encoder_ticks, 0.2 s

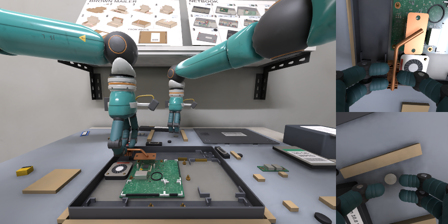R joints 115 25 -86 43 99 -83 -124, 648 -34 830, 0 0 -100, -97 26 0, 18, tips 0 -18 129, 12 17 130, -12 16 130. L joints 106 57 -76 113 -90 85 -99, 454 105 843, 0 1 -100, -100 -2 0, 10, tips 0 15 130, 12 -12 131, -12 -12 131. Torso joints 393. Base. Head 0 8. Camera 189 0 978, 99 0 -14, 0 -100 0
3357,2336,1072,2533,3178,1104,642,18,0,-18,129,12,17,130,-12,16,130,3256,2699,1180,3331,1027,3020,916,10,0,15,130,12,-12,131,-12,-12,131,393,0,0,2048,2047,2138

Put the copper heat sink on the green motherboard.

3357,2336,1072,2533,3178,1104,642,18,0,-18,129,12,17,130,-12,17,130,3254,2695,1180,3331,1028,3020,907,0,0,11,128,12,-9,129,-12,-10,130,393,0,0,2048,2047,2138
